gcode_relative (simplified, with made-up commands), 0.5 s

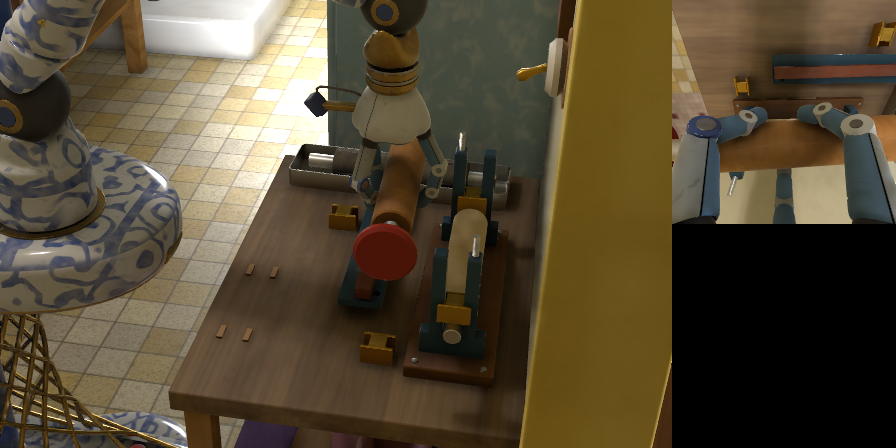R 548 -26 189, 0 4 -100, 48 88 3, 47, tips 0 -29 145, 25 10 144, -33 20 147. Base. Camera 726 -1081 840, -19 82 -55, 97 22 0

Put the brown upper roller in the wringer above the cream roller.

G91 G1 X76.2 Y25.4 Z13.4 A1.1 B-0.4 C0.0 S31.9
M100 (index) -1.0 1.2 0.4
